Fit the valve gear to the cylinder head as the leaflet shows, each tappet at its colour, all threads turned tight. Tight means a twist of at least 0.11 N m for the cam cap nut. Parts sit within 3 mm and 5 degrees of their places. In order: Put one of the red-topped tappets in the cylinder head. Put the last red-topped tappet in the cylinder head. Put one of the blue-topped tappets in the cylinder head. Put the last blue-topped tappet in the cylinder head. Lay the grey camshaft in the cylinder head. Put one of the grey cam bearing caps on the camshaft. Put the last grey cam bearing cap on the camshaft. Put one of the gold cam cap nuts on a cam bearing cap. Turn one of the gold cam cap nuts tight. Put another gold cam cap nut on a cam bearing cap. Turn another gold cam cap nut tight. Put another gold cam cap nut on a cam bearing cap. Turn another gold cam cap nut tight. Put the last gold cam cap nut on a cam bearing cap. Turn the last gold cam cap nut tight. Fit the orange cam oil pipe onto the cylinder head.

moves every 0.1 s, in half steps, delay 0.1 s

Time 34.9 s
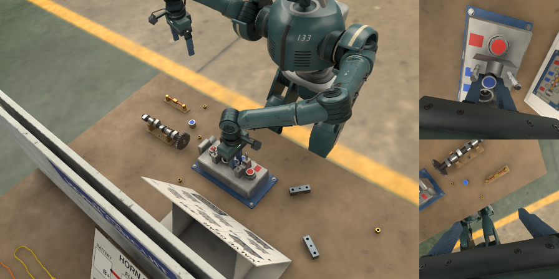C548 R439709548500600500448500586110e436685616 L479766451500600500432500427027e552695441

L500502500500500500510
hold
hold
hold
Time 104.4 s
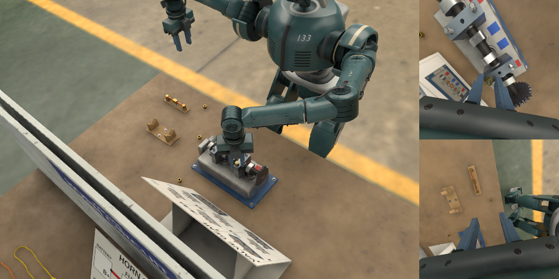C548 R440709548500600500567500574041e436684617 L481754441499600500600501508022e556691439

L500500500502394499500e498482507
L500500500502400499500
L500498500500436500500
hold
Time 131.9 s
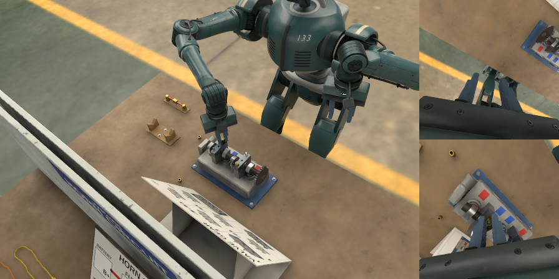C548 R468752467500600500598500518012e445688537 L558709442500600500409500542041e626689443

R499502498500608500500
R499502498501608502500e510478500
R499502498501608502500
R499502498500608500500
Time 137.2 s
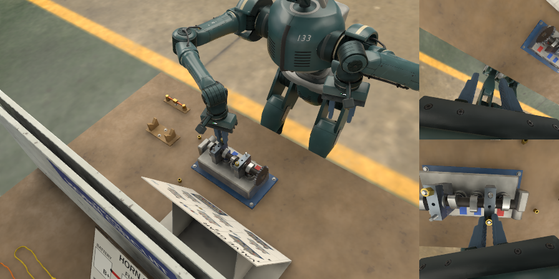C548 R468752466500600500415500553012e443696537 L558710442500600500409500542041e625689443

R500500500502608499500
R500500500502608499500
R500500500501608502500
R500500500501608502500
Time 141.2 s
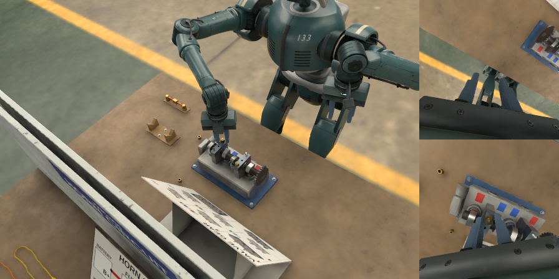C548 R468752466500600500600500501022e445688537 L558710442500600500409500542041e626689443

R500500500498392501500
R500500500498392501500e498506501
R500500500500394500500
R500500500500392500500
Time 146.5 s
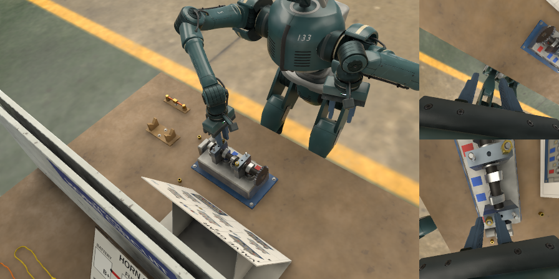C548 R468753466500600500436500423022e451677536 L558710442500600500409500542041e626689443

R499500498500402500500
R499500498500398500500
R500500500499398498500
R500500500497398500500
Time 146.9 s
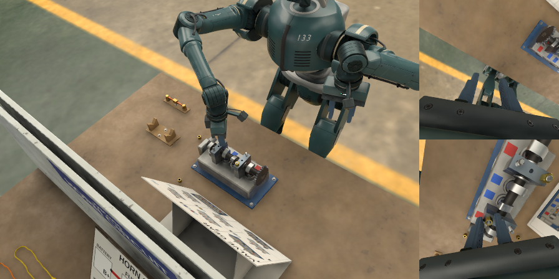C548 R468753466500600501503501400022e448681536 L558710442500600500409500542041e626689443

R500500500497398500500
R500500500500398500500
R500500500500398500500
R500500500498398501500e497508500
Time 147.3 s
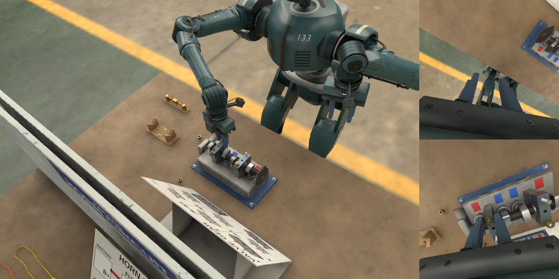C548 R468753466501600501571500430022e446685537 L558710442500600500409500542041e626689443

R500500500497398500500
R500500500499400498500
R500500500500398500500
R498500501498398501500
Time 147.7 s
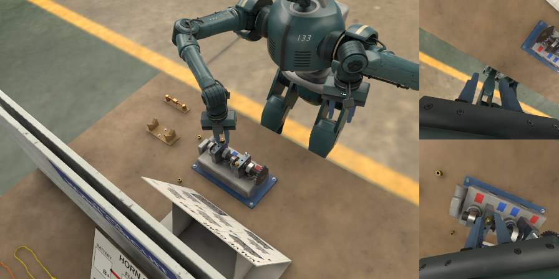C548 R468753466501600500600499498022e445688537 L558710442500600500409500542041e626689443

R500500500497398500500
R500500500500398500500
R500500500500398500500
R502500499500398500500e500506497
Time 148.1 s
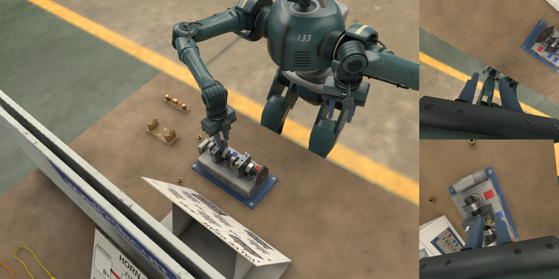C548 R468753466500600500574500567022e444691537 L558710442500600500409500542041e626689443

R500502500500398500500
R500500500499398498500
R500500500499398498500
R500500500498406501500
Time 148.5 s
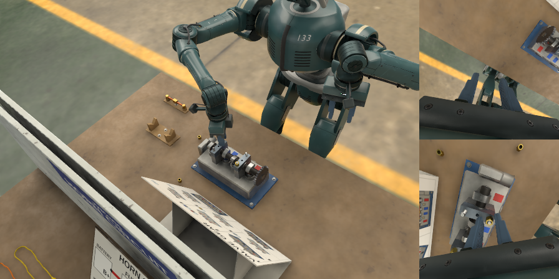C548 R468753466501600500507500600022e444693537 L558710442500600500409500542041e626689443

R500500500498440501500
R500500500500478500500
hold
R500500500500500500478
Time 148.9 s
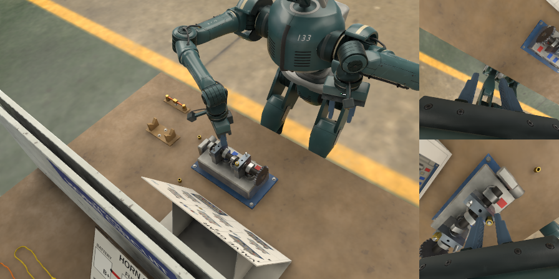C548 R468753466500600500471500596022e443695537 L558710442500600500409500542041e626689443

hold
hold
R500500500
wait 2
R500500500500544500500
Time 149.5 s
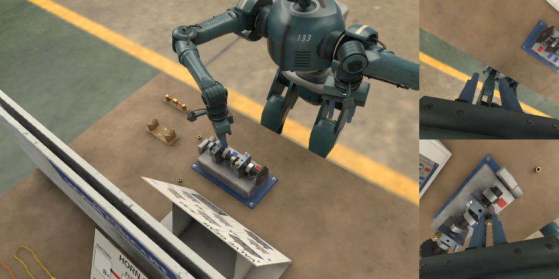C548 R468753466500600500471500596012e443695537 L558710442500600500409500542041e626689443

R500500500500586500500e503486500
R500500500502602499500
R500500500502604499500
R500500500501604502500
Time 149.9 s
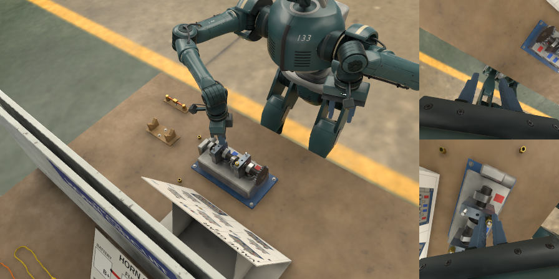C548 R468753467501600500521500598012e443693537 L558710442500600500409500542041e626689443

R500500500501604502500
R500500500503604500500
R500500500502604499500
R500500500502604499500e506482498
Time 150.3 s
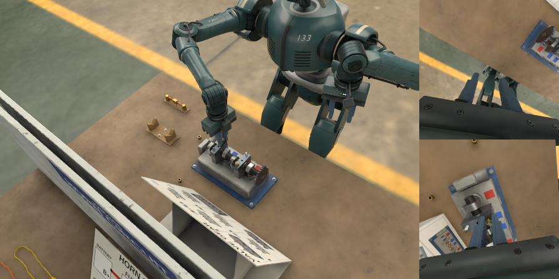C548 R468753467500600500583500555012e444691537 L558710442500600500409500542041e626689443

R499500498502604499500
R499500498503606500500
R499500498501604502500
R499500498500604500500
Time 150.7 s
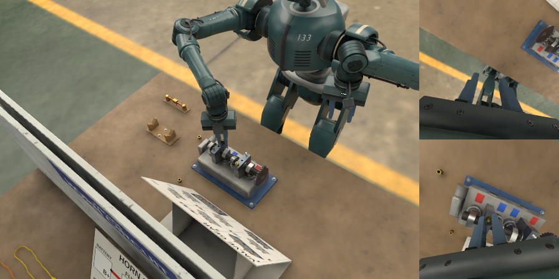C548 R468753467501600500598500481012e445687537 L558709442500600500409500542041e626689443

R499500498500604500500
R499502498500606500500
R499502498502604499500
R499502498503604500500e513478498
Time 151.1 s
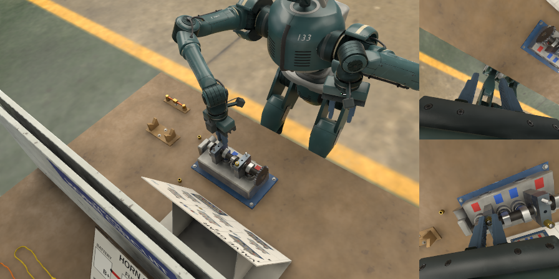C548 R469753467500600500556500417012e446685537 L558710442500600500409500542041e626689443

R499502498501604502500
R499502498501604502500
R500502500501600502500
R498502501500578500500
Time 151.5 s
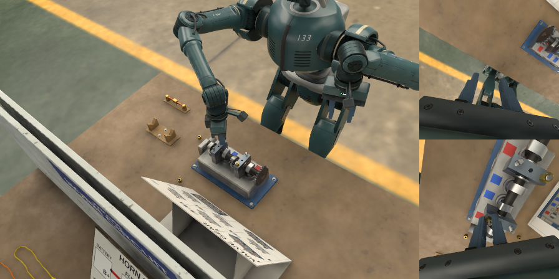C548 R469753466501600500483500402012e449680537 L558710442500600500409500542041e626689443

R498502501502554499500
R500502500503542500500
R500502500501538502500
R500502500500524500500
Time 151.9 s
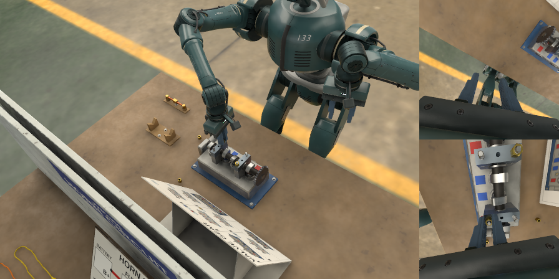C548 R468753466500600500440500420012e450678536 L558710442500600500409500542041e626689443

hold
hold
R498502501500502500510
hold
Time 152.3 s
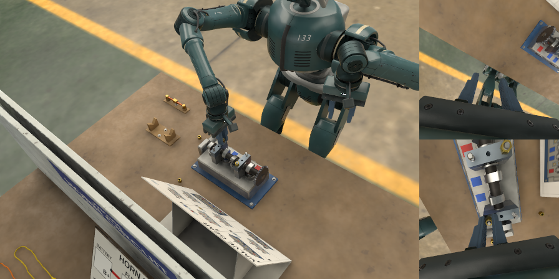C548 R468753466500600500432500426012e450677536 L558710442500600500409500542041e626689443

R500500500
hold
R500498500500494500500
R500500500500462500500
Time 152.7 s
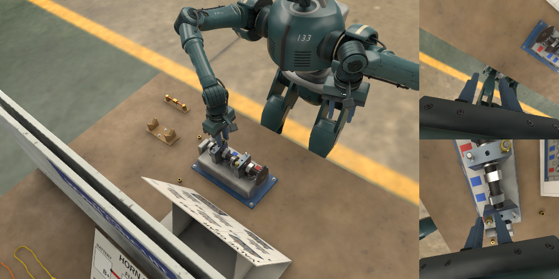C548 R468753467500600500432500427022e450677536 L558710442500600500409500542041e626689443

R500500500500428500500
R499500498500412500500
R500500500500410500500
R500500500499410498500
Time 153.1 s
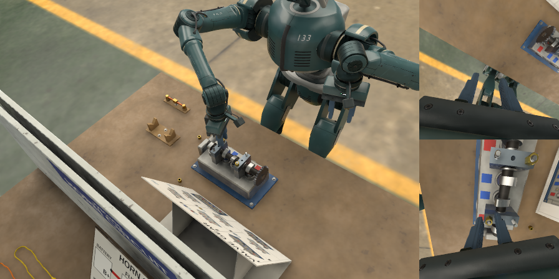C548 R468753467500600500470500405022e449680536 L558710442500600500409500542041e626689443

R500500500499408498500
R500500500498408501500
R500498500498416501500
R500484500500448500500
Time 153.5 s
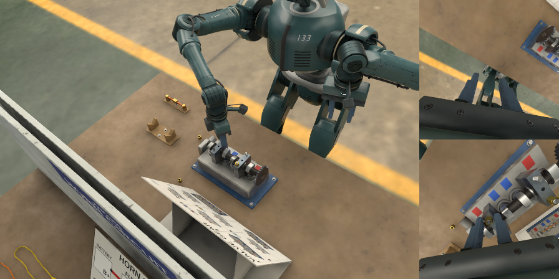C548 R468753466500600500537500407022e447684537 L558710442500600500409500542041e626689443

R497468500500480500500
R488456504498494501500
R474454509497492502510
R461468511496482505500e489482525
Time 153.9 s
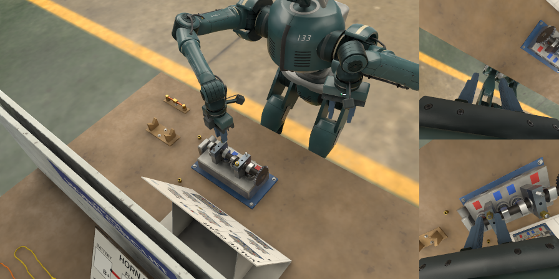C548 R467747467500600500559500419022e446682538 L558710441500600500409500542041e626689443

R453488510493470508500e486488528
R451502508491466509500e480500530
R452508505490466510500
R453512500489464508500
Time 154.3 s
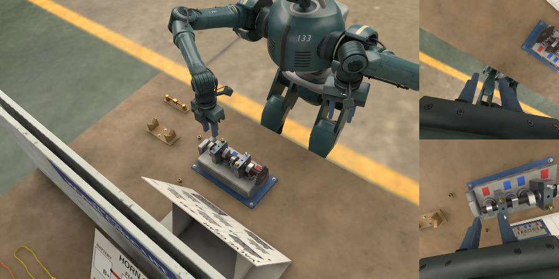C548 R458743469496600495573500432032e443680544 L558710442500600500409500542041e626689443

R452514498489464508500
R452516493489466508500
R453518490489466505500
R455518486488466504500
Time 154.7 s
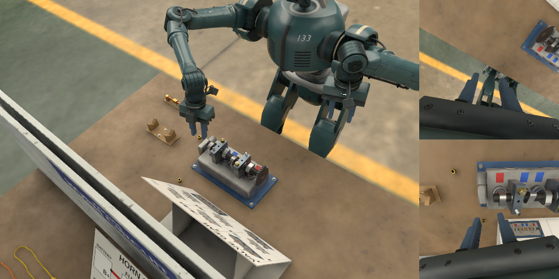C548 R448746469492599485588500453032e438683550 L558710442500600500409500542041e625689443

R457520482486466505500
R458520476486466505500
R460522472487464502500
R463522470487464502500
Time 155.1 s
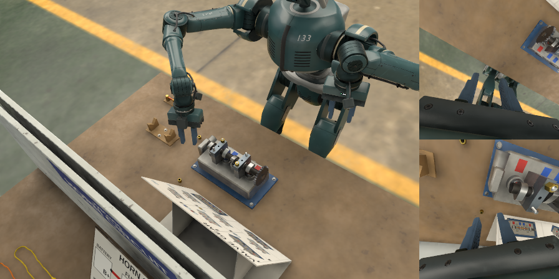C548 R438750465494596474597500478032e434689553 L558710442500600500409500542041e625689443

R466526468486466501500
R470528465486466501500
R473532463486466501500
R473540460487466499500
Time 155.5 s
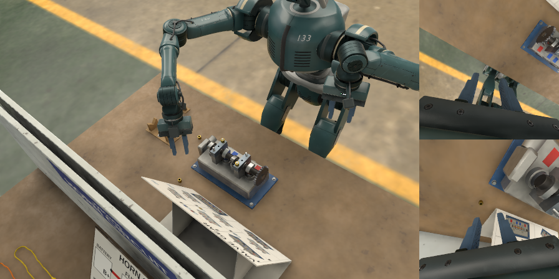C548 R431756458502593464600499504032e433698552 L558710442500600500409500542041e626689443

R476550461489468498500
R483564470492480499500
R489570481
R496556491
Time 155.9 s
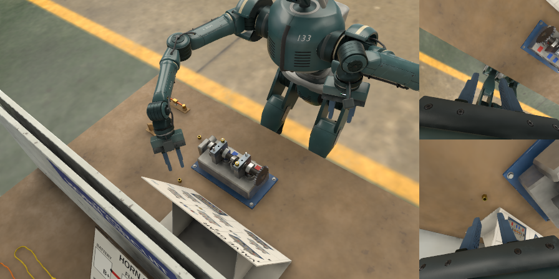C548 R426767450511590458597499525032e436709546 L558710441500600500409500542041e626689443

R498538497
R500516500
R501506502
R500500500
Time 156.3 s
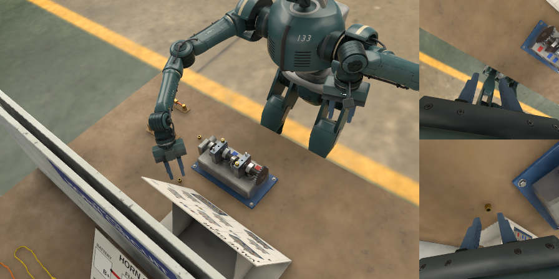C548 R425776449511590458597500525032e437714544 L558710442500600500409500542041e625689443

hold
R500500500500498500500
R502508499500490500500
R503518498500480500500
R503524498500478500500
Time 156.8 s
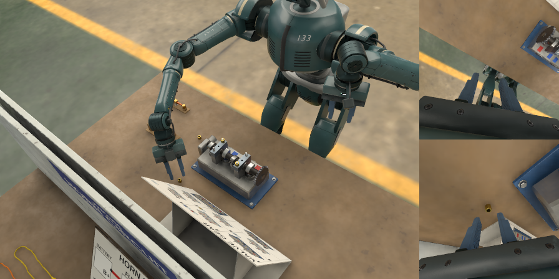C548 R425776449512590458596500528032e438715543 L558710442500600500409500542041e625689443

R502524499500482500500
R500520500500490500500
R498516501
R500510500
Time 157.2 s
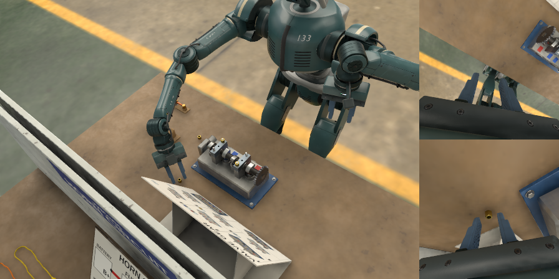C548 R425781449518590460591500540032e440719540 L558710442500600500409500542041e625689443

hold
hold
R500500500500500500468
hold
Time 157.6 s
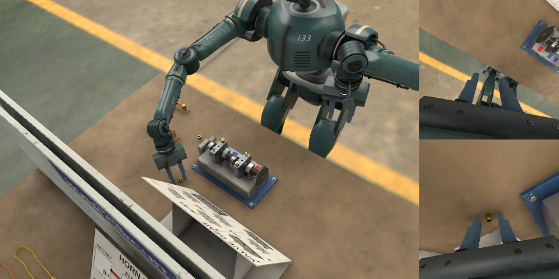C548 R425783449518590460591500540032e441719540 L558710442500600500409500542041e625689443

hold
hold
hold
hold
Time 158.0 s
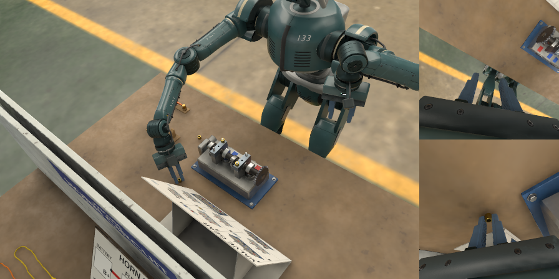C548 R425783449518590460591500540012e441719540 L558710442500600500409500542041e625689443

R500496500
R500484500
R501468502
R512446503500496500500
R526434506500488500500
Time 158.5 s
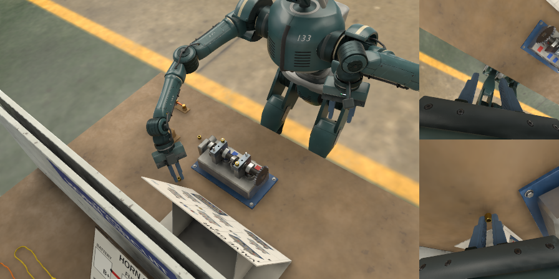C548 R425779449518590460592500540012e440717541 L558710442500600500409500542041e625689443

R535430507500478500500
R541438509500468500500
R544446510500464500500
R544450510500462500500e504472495 Le500498500
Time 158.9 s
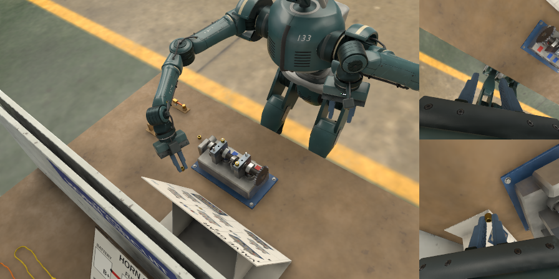C548 R432765450523590463584500554012e437710543 L558710442500600500409500542041e625689443

R544454510500462500500
R544456510500464500500
R544458510502464499500
R544458510502464499500
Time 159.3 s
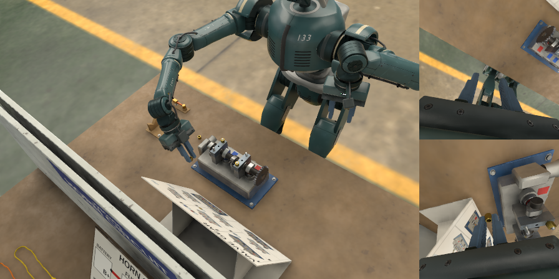C548 R442755452532590471566500575012e438705542 L558710442500600500409500542041e626689443

R543460511499464498500
R543462511499464498500
R544466513500464500500
R543470511500464500500
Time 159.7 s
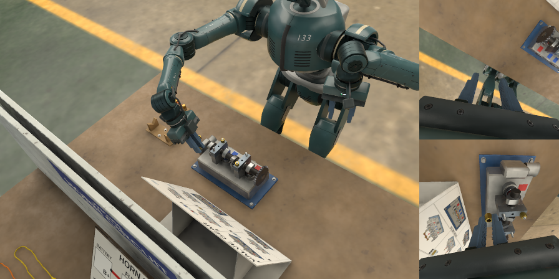C548 R451746455540590481543500590012e440702539 L558710442500600500409500542041e626689443

R540484510500470500500
R536500508500478500500
R524516505500488500500
R510524503
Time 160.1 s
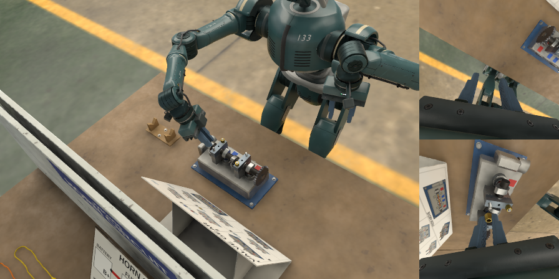C548 R460742457543590490522500597012e442700537 L558710442500600500409500542041e626689443

R500518500
hold
hold
hold
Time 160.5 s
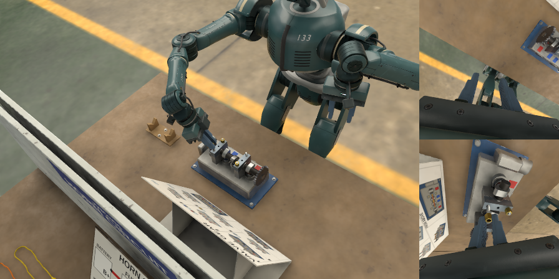C548 R461746457543590491521500598012e442702537 L558710442500600500409500542041e626689443

R500502500
R501506502
R502510503
R500512503
R498512501
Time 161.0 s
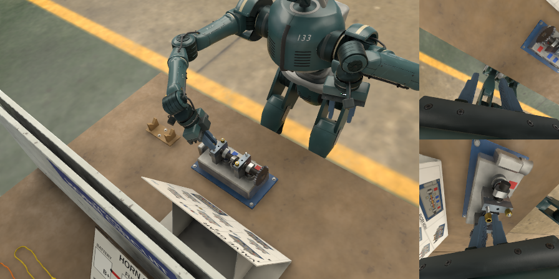C548 R462747457543590491521500598012e442703537 L558710442500600500409500542041e626689443

R500512500
R500512500
R500512500
R500510500
